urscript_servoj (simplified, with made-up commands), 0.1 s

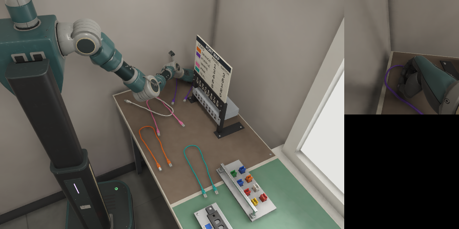R joints 1 32 16 59 1 -35 90, 451 -613 820, 49 3 -87, 1 -100 -3, 0, tips 17 37 107, 19 57 108, 6 43 74, -10 40 66, -21 39 60. Torso joints 881. Base. Camera -835 -306 1908, 67 -12 -73, -18 -98 0
servoj([0.0173, 0.5670, 0.2782, 1.0281, 0.0120, -0.6140, 1.5642])
rq_move(255)
set_thumb([0.017, 0.037, 0.107])
set_index([0.019, 0.057, 0.108])
set_middle([0.006, 0.043, 0.074])
set_ring([-0.010, 0.040, 0.066])
set_little([-0.021, 0.039, 0.060])
set_torso([0.881])
set_base([0.000, 0.000, 0.0000])

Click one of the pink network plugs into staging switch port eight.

servoj([0.0723, 0.5935, 0.2618, 0.9335, 0.0451, -0.5655, 1.5325])
set_ring([-0.010, 0.041, 0.066])
set_base([0.000, 0.000, -0.0001])
